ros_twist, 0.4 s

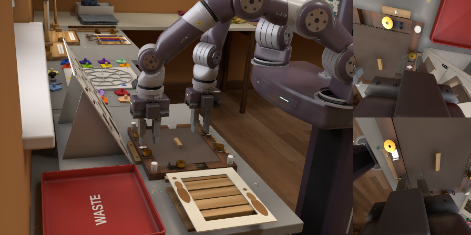R 371 -9 62, 0 0 -100, 100 0 0, 27. L 550 73 74, -1 1 -100, 100 -1 -1, 26. Base. Camera 804 1054 549, -30 -88 -37, -95 29 6

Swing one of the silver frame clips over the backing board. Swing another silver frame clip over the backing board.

right_twist: {linear: {x: -0.073, y: -0.021, z: -0.017}, angular: {x: 0.00, y: 0.00, z: 0.00}}
right_gripper: {position: 0.027}
left_twist: {linear: {x: 0.000, y: -0.071, z: -0.043}, angular: {x: 0.00, y: 0.00, z: 0.00}}
left_gripper: {position: 0.026}
cmd_vel: {linear: {x: 0.000, y: 0.000}, angular: {z: 0.000}}
